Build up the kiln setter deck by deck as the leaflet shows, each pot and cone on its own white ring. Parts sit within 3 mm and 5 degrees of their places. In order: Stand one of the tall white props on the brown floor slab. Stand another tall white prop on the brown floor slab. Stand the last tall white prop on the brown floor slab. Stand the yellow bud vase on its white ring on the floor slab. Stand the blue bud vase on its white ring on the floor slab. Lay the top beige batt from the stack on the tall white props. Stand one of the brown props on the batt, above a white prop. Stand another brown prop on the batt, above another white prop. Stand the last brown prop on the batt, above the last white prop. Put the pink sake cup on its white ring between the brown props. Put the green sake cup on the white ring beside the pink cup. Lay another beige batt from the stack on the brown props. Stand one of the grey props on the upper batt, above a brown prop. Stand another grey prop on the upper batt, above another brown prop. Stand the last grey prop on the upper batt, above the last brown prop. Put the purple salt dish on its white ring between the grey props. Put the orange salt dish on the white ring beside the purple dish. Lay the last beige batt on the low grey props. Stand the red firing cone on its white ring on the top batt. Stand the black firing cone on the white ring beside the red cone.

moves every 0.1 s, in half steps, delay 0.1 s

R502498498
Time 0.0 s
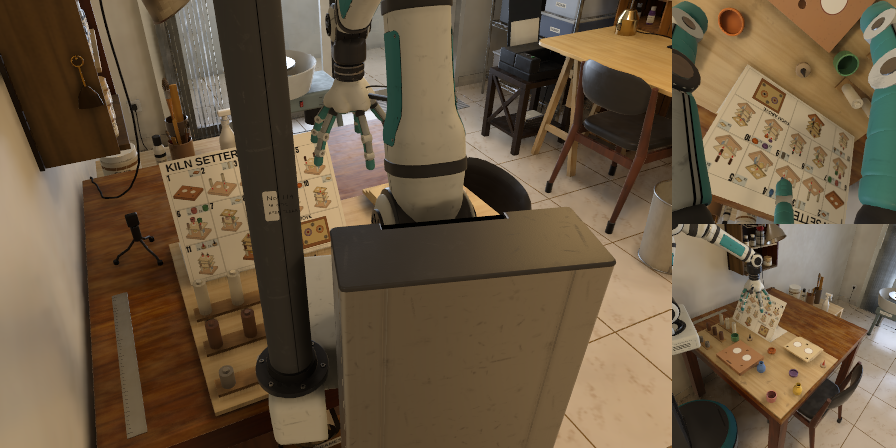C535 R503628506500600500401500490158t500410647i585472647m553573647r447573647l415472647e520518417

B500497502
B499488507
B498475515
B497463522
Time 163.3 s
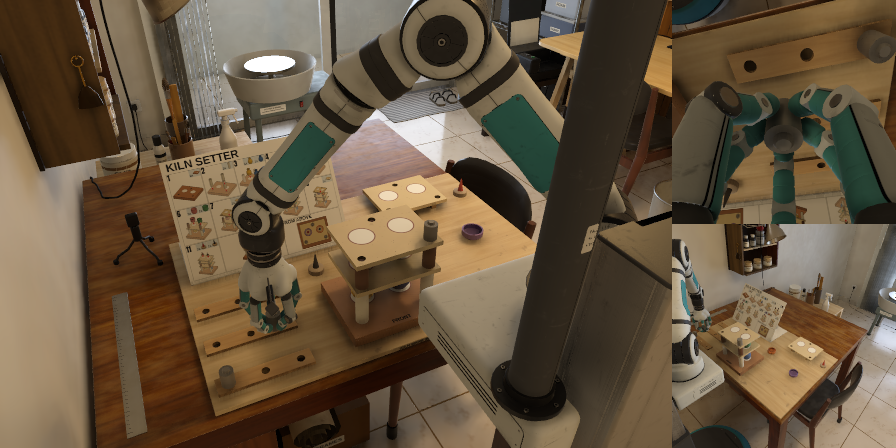C535 R466678436500600500427499568022t500480646i518494646m511515646r489515646l482494646e538542417

R563432568
R565436570i478506486m488482487r512483488l521506487
R569442573
R568446575
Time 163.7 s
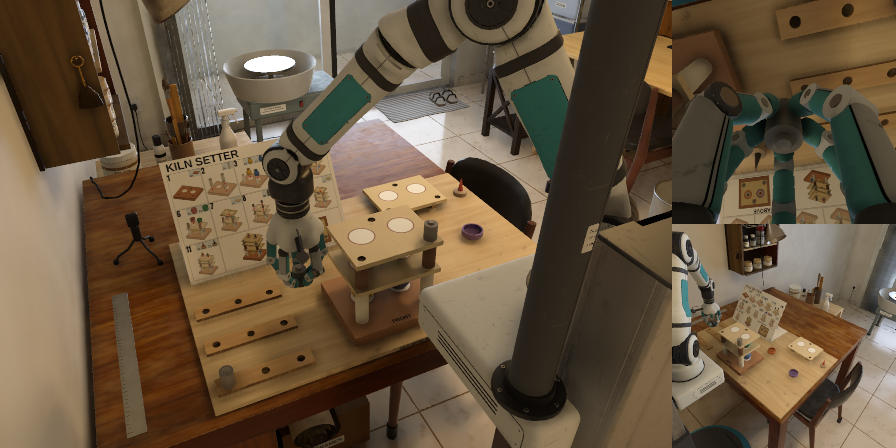C535 R479664451500600500427500568022t500480646i518494646m511515646r489515646l482494646e552534419

R570450575
R572454577
R574458578
R574460580
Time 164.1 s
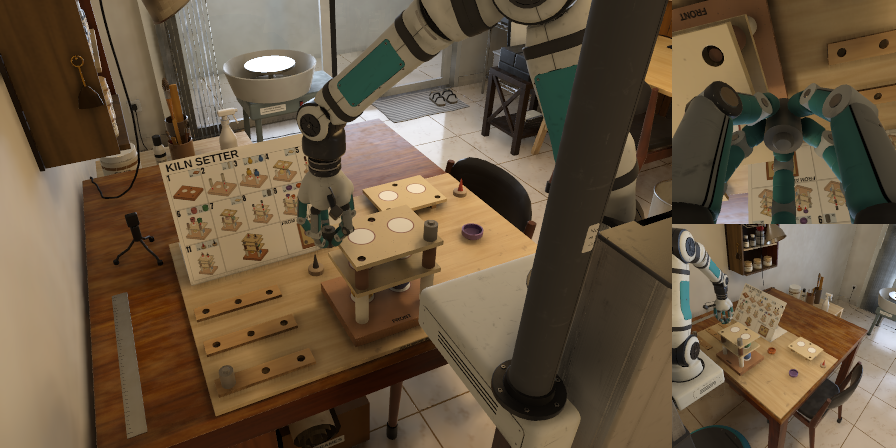C535 R494654467500600500427500568022t500480646i518494646m511515646r489515646l482494646e563531420

R574464580
R570470577
R560482563
R545494546
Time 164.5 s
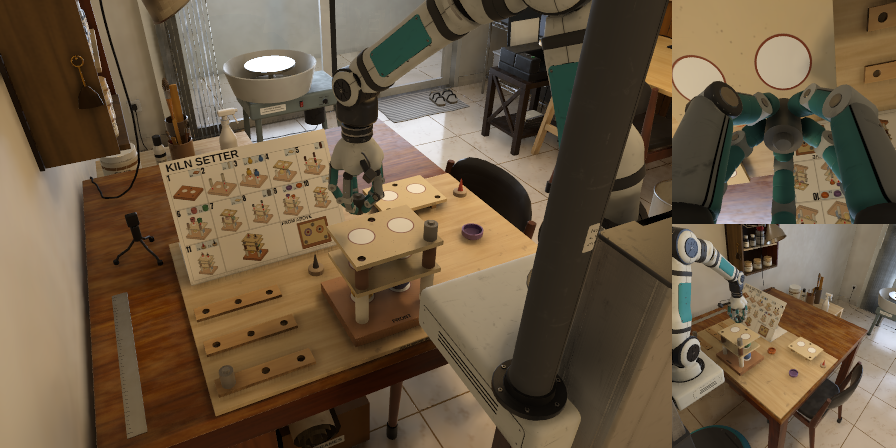C535 R509647484500600500427500568022t500480646i518494646m511515646r489515646l482494646e569530422

R524498524
R509498508
hold
hold
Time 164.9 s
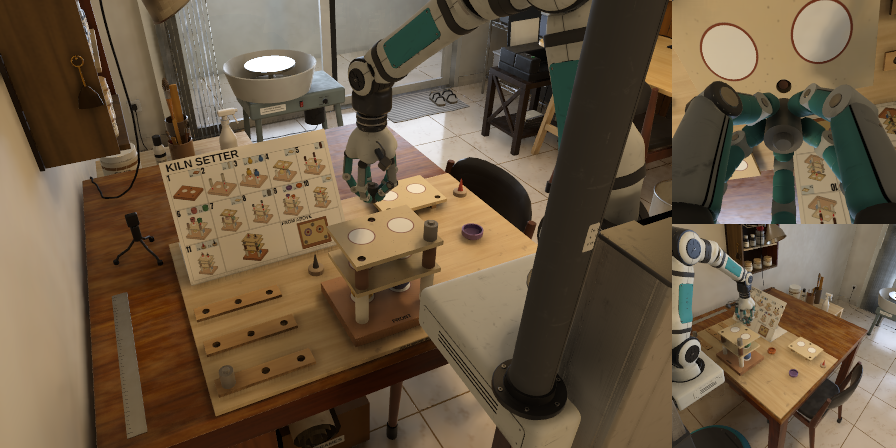C535 R513647489500600500427500568022t500480646i518494646m511515646r489515646l482494646e569530423

R504526499
R504554501
R502554500498500500500
R502538500
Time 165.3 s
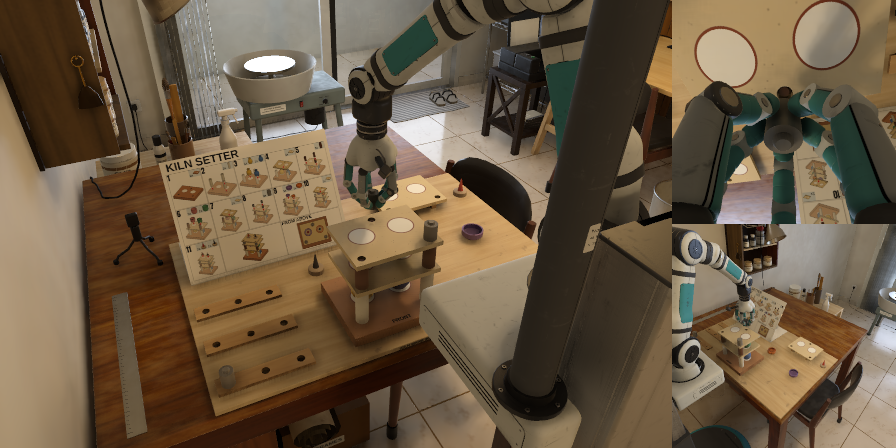C535 R513654489501600500427500568022t500480646i518494646m511515646r489515646l482494646e566532427

R502524498
R505518497
R502508498
R502502498
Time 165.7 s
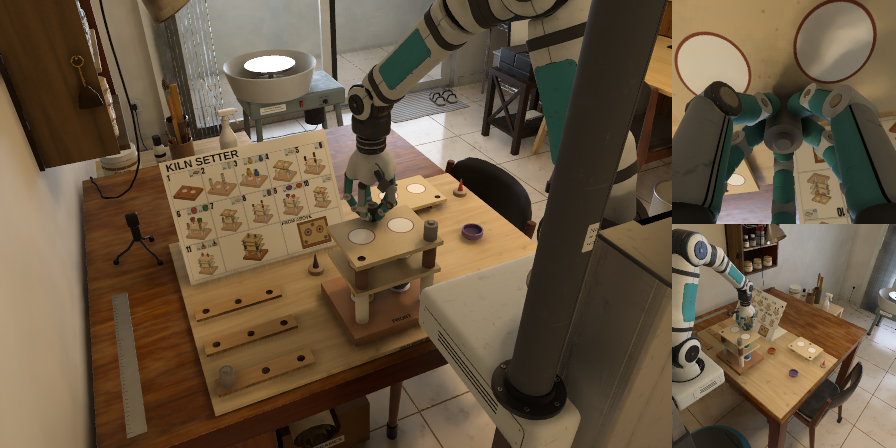C535 R513660489501600500427501568022t500480646i518494646m511515646r489515646l482494646e564533429

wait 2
Rt500508496i488503494m494491494r507491494l512503494
R502500498t500500501i499500500m500499500r500499500l501500500
Rt500499500i501500500m500501500r500501500l499500500
hold
Rt500499499i500500499m500500499r500500499l500500499
Ri501500500m501501500r499501500l499500500
Rt500495500i505498500m503504500r497504500l495498500
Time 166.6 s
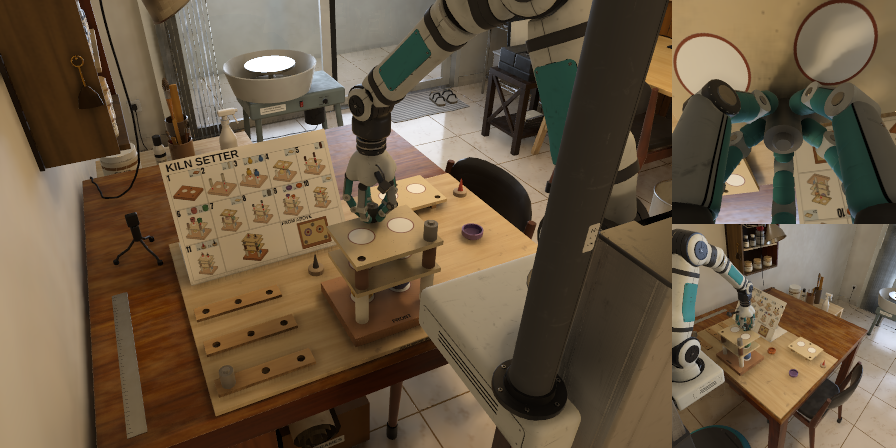C535 R513660489501600500427501568026t500478646i520494646m512517646r488516646l480493646e564533429

Rt500493500i507498500m505507500r495507500l493498500
Rt500495500i505498500m504505500r496505500
Rr498503501l497499501
Rt500500501m501501501
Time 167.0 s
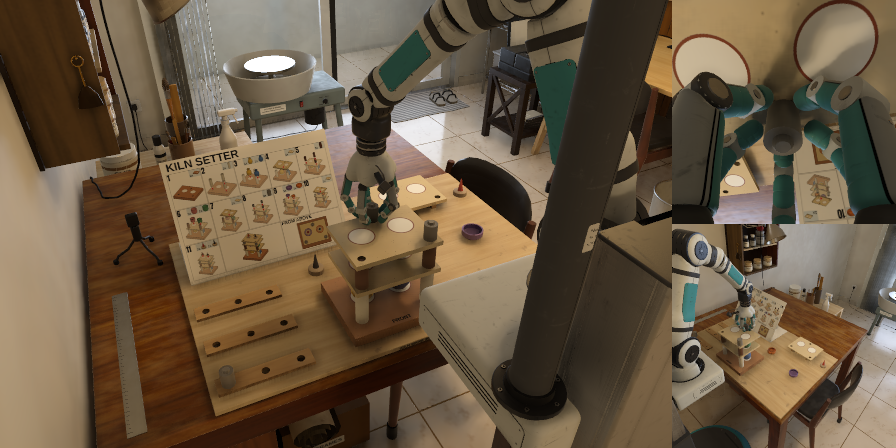C535 R513660488501600500427501568039t500472646i526492646m516522646r484522646l474492646e564533429

hold
R502492500t500497500i503499500m502502500r499502500l498499500
R502464500t500497500l497499500
R499436496r499502500
R482422477
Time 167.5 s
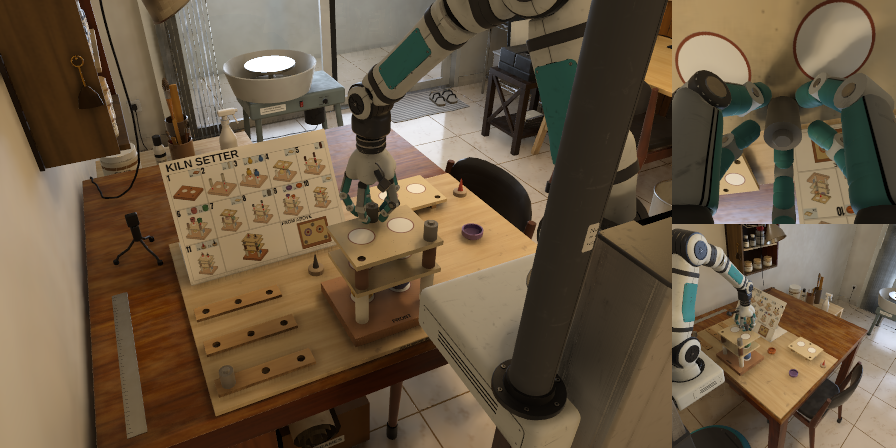C535 R513655489500600500427501568044t500469647i528491646m518524646r483524647l471491647e567531426

R461426457
R438458439
R425494428
R422520424
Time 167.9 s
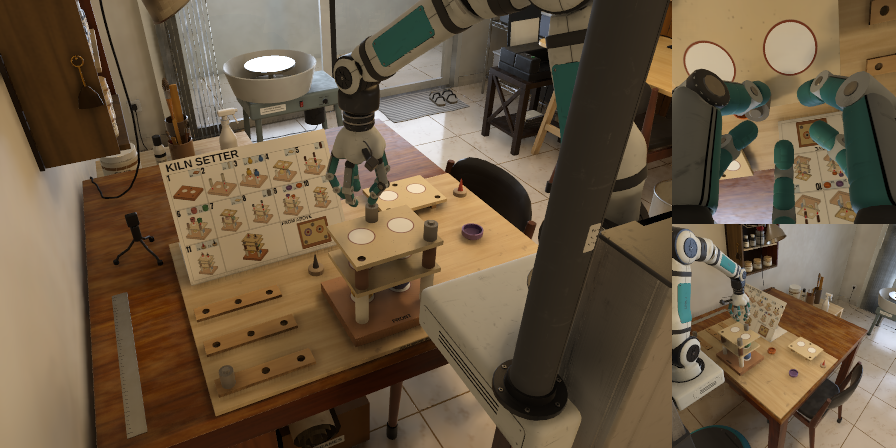C535 R503644479501600500427500568045t500469647i529490646m518525646r482525647l470490647e567530419

R424530424
R426540424
R425544426
R427548427
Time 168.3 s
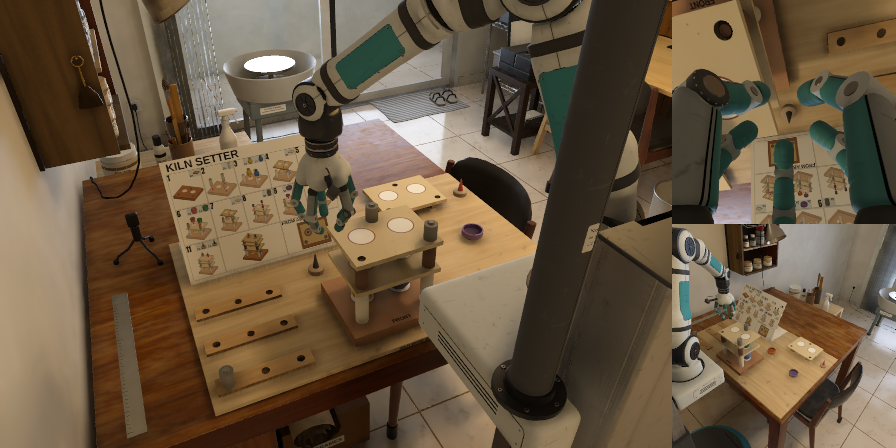C535 R486651463501600500427501568045t500469647i529490646m518525646r482525647l470490647e557532419

R429550429
R431552429
R429552431
R431554431
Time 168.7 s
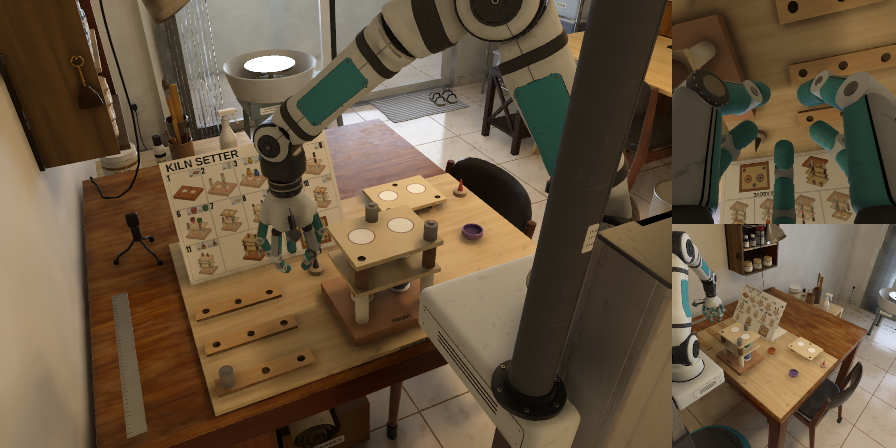C535 R470662447501600500427501568045t500469647i529490646m518525646r482525647l470490647e543538418

R431556431
R433558432
R433558432
R432560434
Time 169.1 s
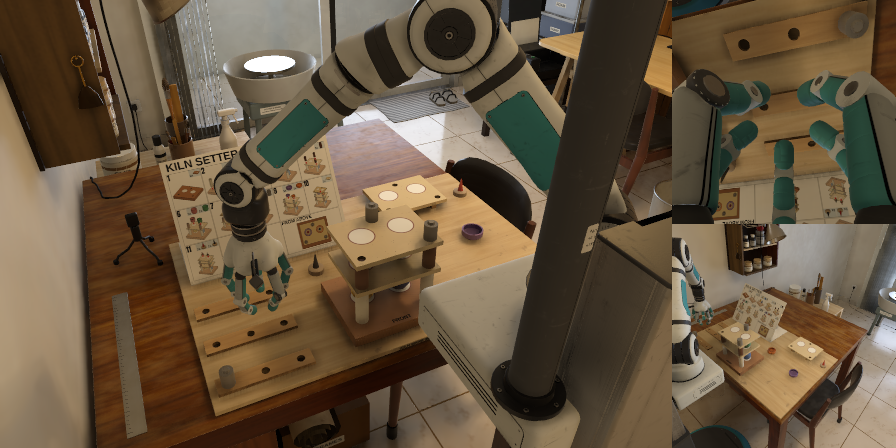C535 R454674433501600500427501568045t500469647i529490646m518525646r482525647l470490647e529548415

R436558436
R448548446
R462534461
R481518481
